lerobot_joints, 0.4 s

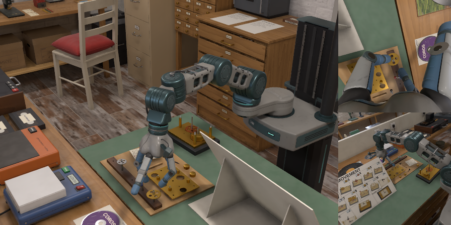R joints 3 -20 54 43 -10 71 84, 771 178 925, 18 11 -98, 53 -85 0, 34, tips 0 -27 157, 124 0 138, 0 27 157, -124 0 138. Torso joints 545. Base. Camera 1292 1094 1725, -47 -75 -47, -84 54 -1
{"j1.pos": 3.5, "j2.pos": -19.8, "j3.pos": 54.2, "j4.pos": 43.0, "j5.pos": -9.6, "j6.pos": 70.5, "j7.pos": 83.7, "grip.pos": 21, "thumb_x.pos": 0.0, "thumb_y.pos": -26.5, "thumb_z.pos": 157.4, "index_x.pos": 124.1, "index_y.pos": 0.0, "index_z.pos": 138.1, "middle_x.pos": 0.0, "middle_y.pos": 26.6, "middle_z.pos": 157.4, "ring_x.pos": -123.7, "ring_y.pos": 0.0, "ring_z.pos": 138.5, "t1.pos": 544.9, "forward.pos": 0.0, "left.pos": 0.0, "turn_left.pos": 0.0}

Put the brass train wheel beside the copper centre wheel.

{"j1.pos": 5.7, "j2.pos": -22.9, "j3.pos": 56.0, "j4.pos": 46.2, "j5.pos": -7.3, "j6.pos": 65.8, "j7.pos": 82.2, "grip.pos": 21, "thumb_x.pos": 0.0, "thumb_y.pos": -27.3, "thumb_z.pos": 157.6, "index_x.pos": 124.5, "index_y.pos": 0.0, "index_z.pos": 138.0, "middle_x.pos": 0.0, "middle_y.pos": 26.9, "middle_z.pos": 157.5, "ring_x.pos": -123.8, "ring_y.pos": 0.0, "ring_z.pos": 138.7, "t1.pos": 545.2, "forward.pos": 0.0, "left.pos": 0.0, "turn_left.pos": 0.0}
